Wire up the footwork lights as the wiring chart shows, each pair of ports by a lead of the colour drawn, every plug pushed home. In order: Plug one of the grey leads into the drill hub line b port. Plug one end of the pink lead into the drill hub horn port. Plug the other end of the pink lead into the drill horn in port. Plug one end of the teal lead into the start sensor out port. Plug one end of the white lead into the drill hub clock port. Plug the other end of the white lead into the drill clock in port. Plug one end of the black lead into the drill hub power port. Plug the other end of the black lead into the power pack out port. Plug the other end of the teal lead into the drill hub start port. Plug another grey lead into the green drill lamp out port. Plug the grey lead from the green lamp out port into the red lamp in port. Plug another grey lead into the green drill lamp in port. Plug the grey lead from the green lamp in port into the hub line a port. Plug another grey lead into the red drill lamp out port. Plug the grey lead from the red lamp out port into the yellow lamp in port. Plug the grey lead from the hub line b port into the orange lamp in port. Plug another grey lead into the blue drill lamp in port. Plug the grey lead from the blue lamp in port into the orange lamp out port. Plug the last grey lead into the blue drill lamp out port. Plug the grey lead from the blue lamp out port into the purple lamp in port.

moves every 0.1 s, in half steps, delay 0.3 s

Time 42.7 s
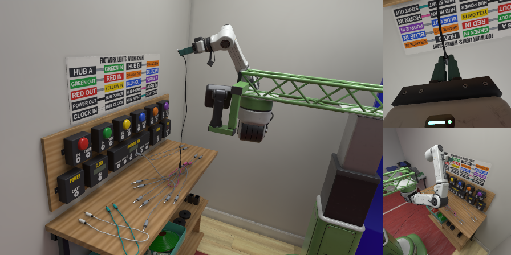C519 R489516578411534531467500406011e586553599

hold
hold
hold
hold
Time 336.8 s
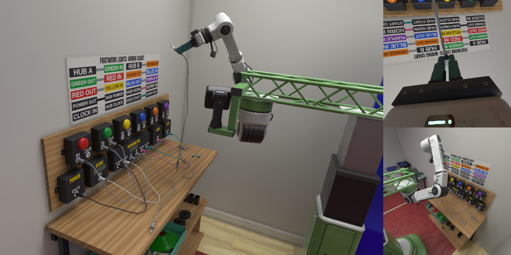C519 R487512557415552511487500401014e574541593

hold
hold
hold
hold
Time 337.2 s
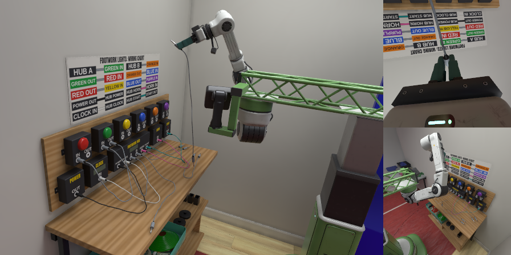C519 R487508557414550509490500401014e573541593

R500500500
hold
hold
hold
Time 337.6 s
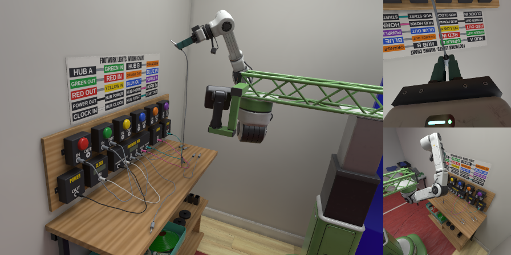C519 R487508557414550509490500401014e573541593

hold
hold
hold
hold
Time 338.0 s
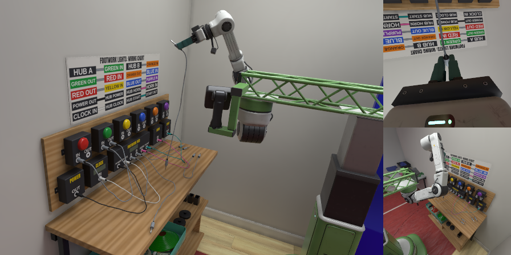C519 R486508557414550509490500401014e573541593

hold
hold
hold
hold
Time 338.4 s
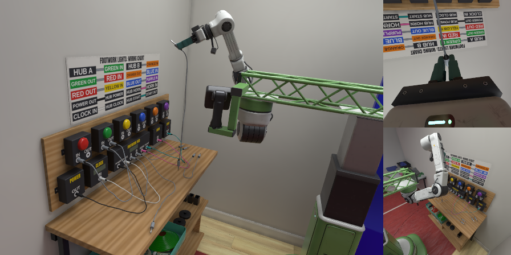C519 R486508557414550509490500401014e573541593

hold
hold
hold
hold
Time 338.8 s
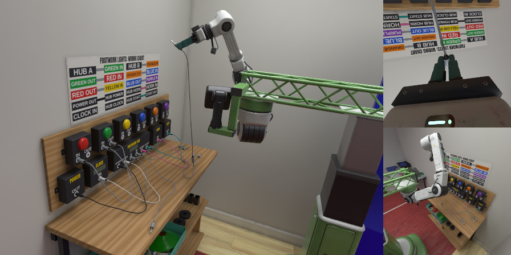C519 R486508557414550509490500401014e573541593

hold
hold
hold
hold
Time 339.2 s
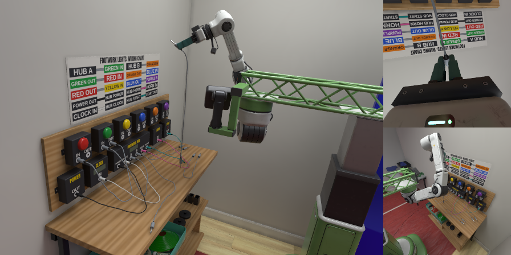C519 R486508557414550509490500401014e573541593

hold
hold
hold
hold
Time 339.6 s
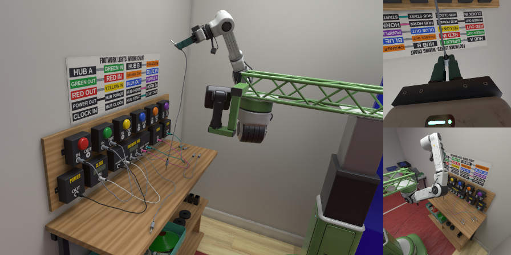C519 R486508557414550509490500401014e573541593

hold
hold
hold
hold
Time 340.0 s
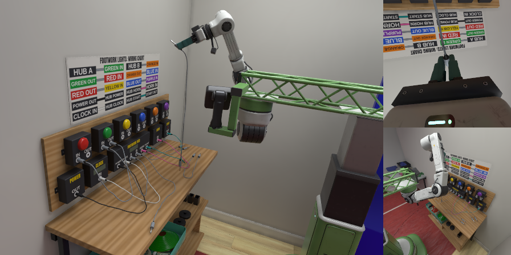C519 R486508557414550509490500401014e573541593

hold
hold
hold
hold
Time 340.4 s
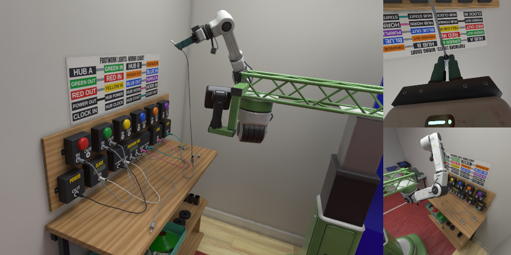C519 R486508557414550509490500401014e573541593

hold
hold
hold
hold
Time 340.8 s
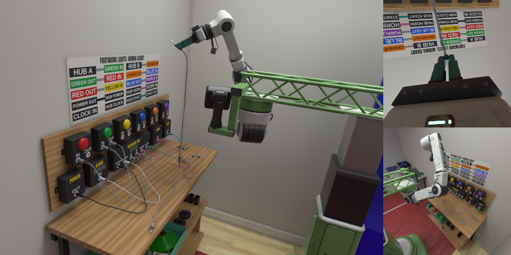C519 R486508557414550509490500401014e573541593

hold
hold
hold
hold
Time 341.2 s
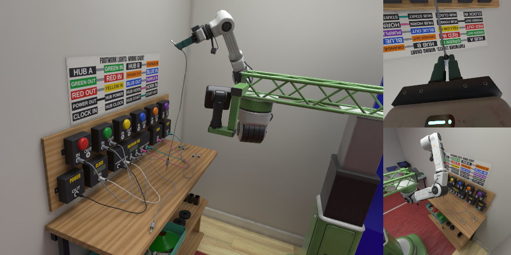C519 R486508557414550509490500401014e573541593

hold
hold
hold
hold
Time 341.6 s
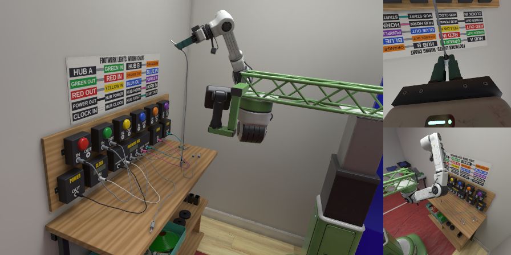C519 R486508557414550509490500401014e573541593

hold
hold
hold
hold
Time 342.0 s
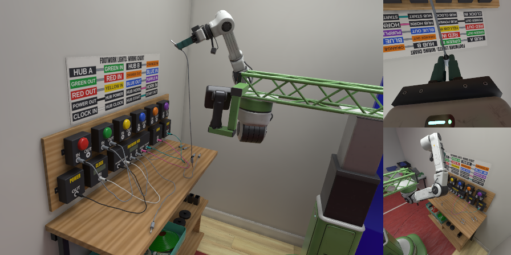C519 R486508557414550509490500401014e573541593

hold
hold
hold
hold
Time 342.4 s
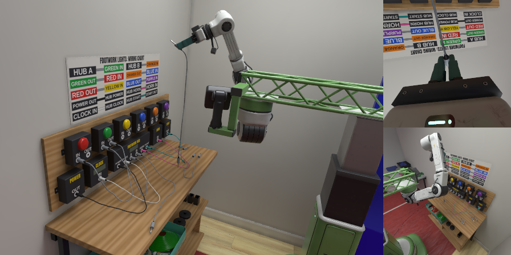C519 R486508557414550509490500401014e573541593

hold
hold
hold
hold
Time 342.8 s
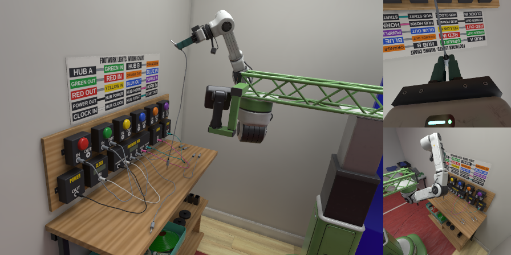C519 R486508557414550509490500401014e573541593

hold
hold
hold
hold
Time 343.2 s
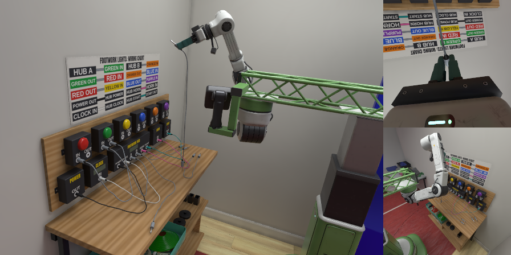C519 R486508557414550509490500401014e573541593

hold
R504510495500508500500
R508522488500516500500
R512544479500524500500
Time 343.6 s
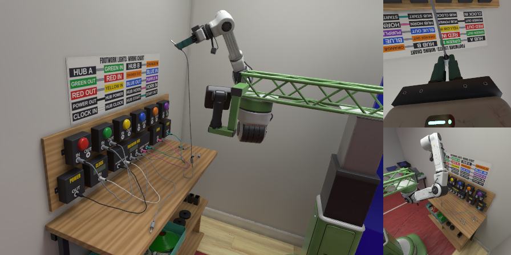C519 R486508557414550509490500401014e573541593

R514564476500526500500
R508580475500520500500e514504502
R500590478501512498500
R491602473498506495500
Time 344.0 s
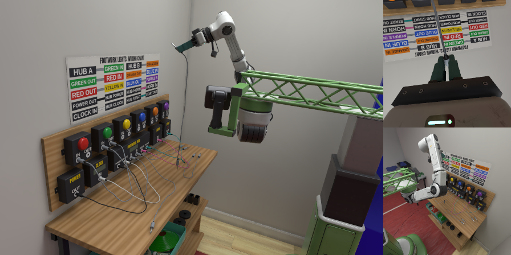C519 R488513555415550517480500402014e577539592

R485608466496502489500
R474614457493502481500e446510505
R465618448493502477500e410512503
R463620440492502474500e399506493
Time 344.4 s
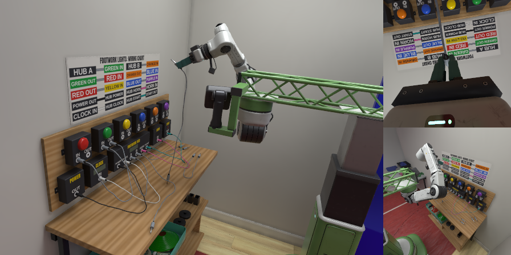C519 R488532549418551527469500405014e579541593

R463622438491504473500e390512489
R462622437491504473500e381522485
R459622438489502472500e384526477
R462618437491502473500e396524472
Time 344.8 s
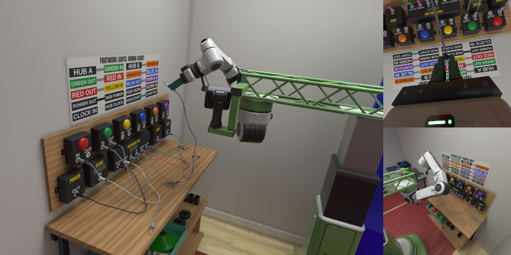C519 R482554541425561525468500405014e563543593

R462614435490504475500e399526465
R454600429491502478500e396528454
R447584421491502482500
R438564412494500486500
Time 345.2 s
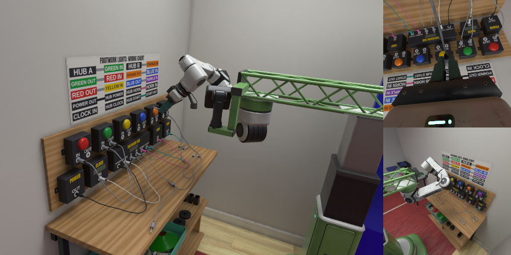C519 R474579528439576522466500406014e540547588

R433550405496500489500
R428542401497500492500
R428540401496500494500
R425538406496498494500e425536412
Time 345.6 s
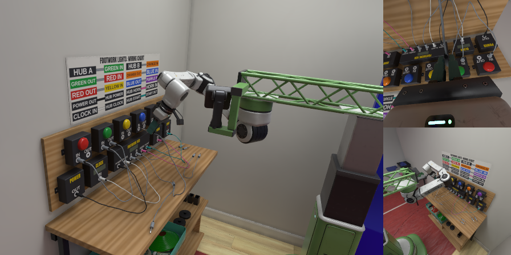C519 R464600512452586519463500407014e518553577

R423540416496498494500
R417540442495500496500
R408540473496500498500
R403540507
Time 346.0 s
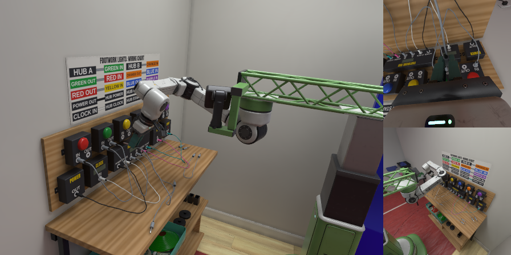C519 R449609492458589517463501407014e499558557

R406538525
R423528531
R440520527
R462510519
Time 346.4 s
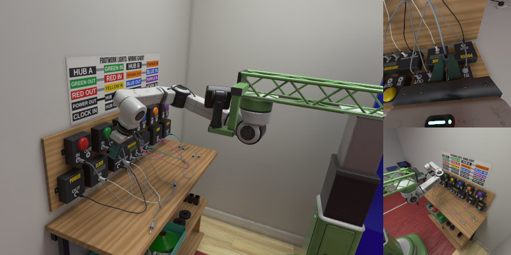C519 R429619482462591516463501407014e491566545

R480504510
hold
hold
hold
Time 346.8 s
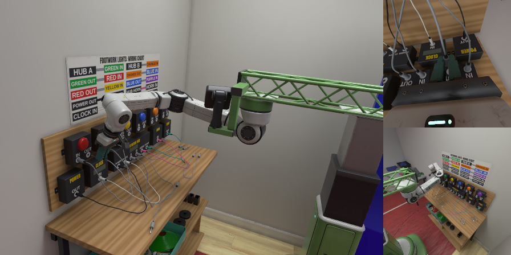C519 R416624487461591515464500407014e489570543

hold
R496500503
R494500504
R491500505
R489498504
